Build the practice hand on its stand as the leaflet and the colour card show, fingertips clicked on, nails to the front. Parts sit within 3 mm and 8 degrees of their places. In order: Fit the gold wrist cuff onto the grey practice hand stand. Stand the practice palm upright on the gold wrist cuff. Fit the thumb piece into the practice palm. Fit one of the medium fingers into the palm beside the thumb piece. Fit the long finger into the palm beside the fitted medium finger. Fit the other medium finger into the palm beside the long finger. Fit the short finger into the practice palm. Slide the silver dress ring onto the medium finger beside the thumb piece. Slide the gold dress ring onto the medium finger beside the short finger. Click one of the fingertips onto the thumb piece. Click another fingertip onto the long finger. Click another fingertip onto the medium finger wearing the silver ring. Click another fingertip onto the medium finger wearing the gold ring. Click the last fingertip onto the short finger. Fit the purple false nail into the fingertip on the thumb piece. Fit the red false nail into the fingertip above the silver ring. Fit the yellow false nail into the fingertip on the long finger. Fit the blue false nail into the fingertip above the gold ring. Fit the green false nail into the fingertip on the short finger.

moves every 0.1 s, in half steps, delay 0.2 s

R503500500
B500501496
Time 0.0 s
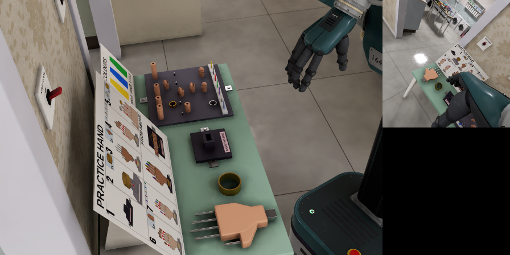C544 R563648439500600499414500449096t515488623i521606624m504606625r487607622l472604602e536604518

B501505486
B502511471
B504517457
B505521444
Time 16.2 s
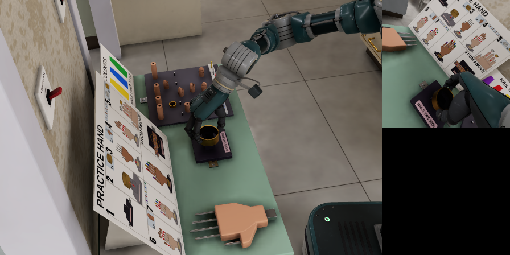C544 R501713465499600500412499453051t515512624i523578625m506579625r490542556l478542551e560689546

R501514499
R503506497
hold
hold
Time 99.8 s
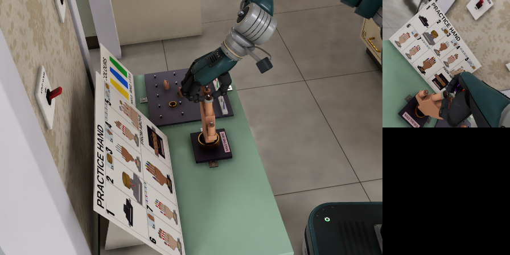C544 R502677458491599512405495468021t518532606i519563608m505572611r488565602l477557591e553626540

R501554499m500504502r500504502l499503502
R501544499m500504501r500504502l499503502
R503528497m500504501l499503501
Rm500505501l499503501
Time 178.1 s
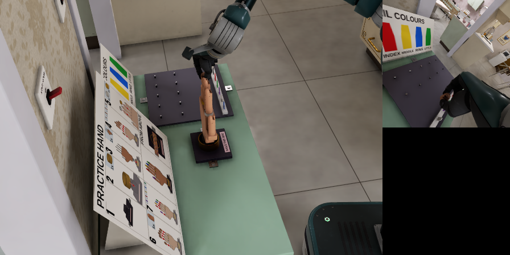C544 R500701511500600499453501588002t515535624i516560625m507544564r490541557l479541552e558628552

R503464462499460501500r500502499e512482508
R503466462499460501500e512486508
R503464462500458500500
R502464460500460500500
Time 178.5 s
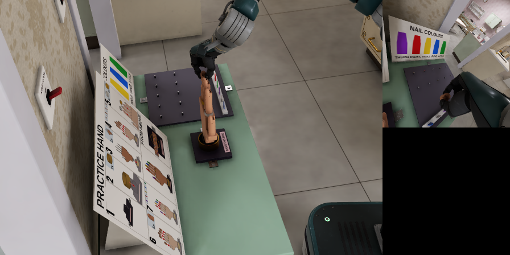C544 R500694503500600499430500572002t515535624i516560625m507545563r490542556l478541551e560624553

R502466460500460500500
R503466462499460501500
R503466462499460501500
R503464462500460500500e510486505
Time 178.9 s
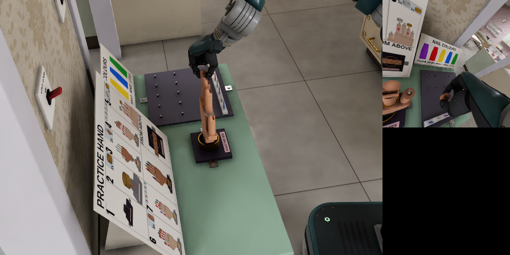C544 R500686494500600499411500545002t516535624i516560625m507545563r490543556l478541551e563622554

R503464462500458500500
R503464462500458500500
R503466462500460500500
R500466462499460501500
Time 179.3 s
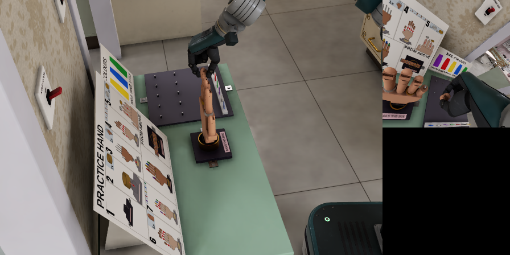C544 R500679487499600499402499517002t516535624i516560625m507545563r490543556l478541551e564619555

R502464460499460501500
R503466462500460500500
R503466462500460500500
R502470463500462500500e496500496
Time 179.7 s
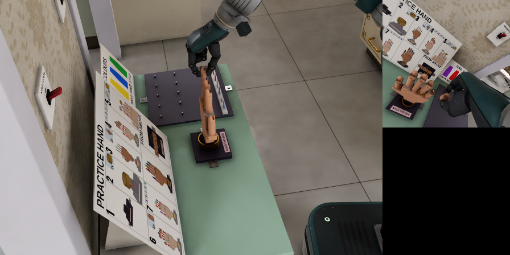C544 R500672479499600499401499489002t516535624i516560625m507545563r490543556l478541551e565619556

R501492472500470500500e494506497
R502512479499480501500e494512500
R503518489t505526489
R502506496500496500500
